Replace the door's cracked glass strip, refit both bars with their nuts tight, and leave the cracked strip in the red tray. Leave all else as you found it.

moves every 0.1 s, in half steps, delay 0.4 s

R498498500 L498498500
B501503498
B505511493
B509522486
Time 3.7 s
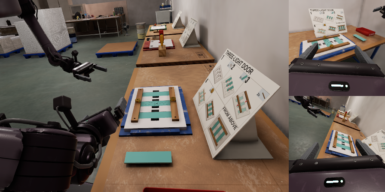C527 R473564359504515599592460503110e410508277 L439578469586514452450508414110e353492498

B514533479
L500504510 B518542474
B521549469
B523554466
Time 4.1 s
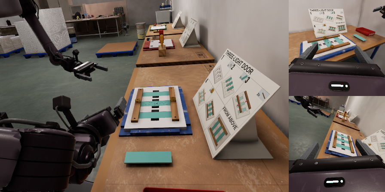C527 R473564360505515599592460501110e410508279 L440577470586514450449508414110e355492500

B525557464
B525556464
B525554465
B523550467
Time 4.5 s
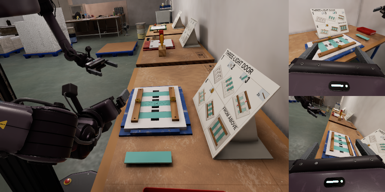C527 R475563374514515598591460493110e405508296 L452578487581514443442508419110e367492521

B520545471
B516538476
B511528482
R496500494 B507517489
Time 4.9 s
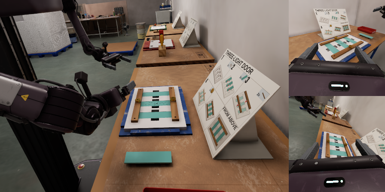C527 R479563391525515596590460483110e400508321 L469578506574514434433508426110e388492548

hold
hold
hold
hold
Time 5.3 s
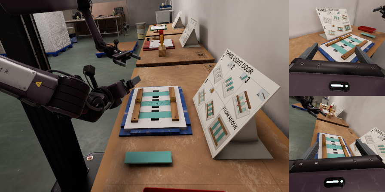C527 R483563401531515594589460477110e399508338 L480578516569514429428508431110e404492566

hold
hold
hold
hold
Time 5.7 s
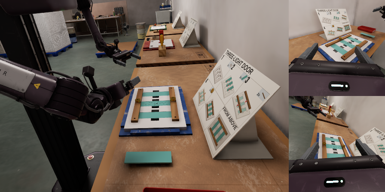C527 R482564399531515594589460477110e399508339 L480578515569514429428508431110e406492567

hold
R506502503489498493460 L501498488510502503460
R521504512477496486460 L506496475525502510460
R540508524458492476460 L514496459544506518460
